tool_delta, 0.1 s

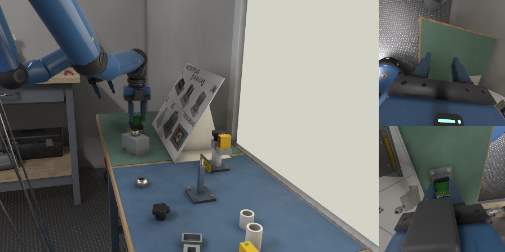R -189 341 1214, 0 100 1, -95 0 -32, 35. L -354 286 1411, 23 90 37, 91 -34 26, 52. Base. Camera 410, 1 29 96, 100 -3 0

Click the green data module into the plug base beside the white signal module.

R500500513500500500491 L500500500 B500500500
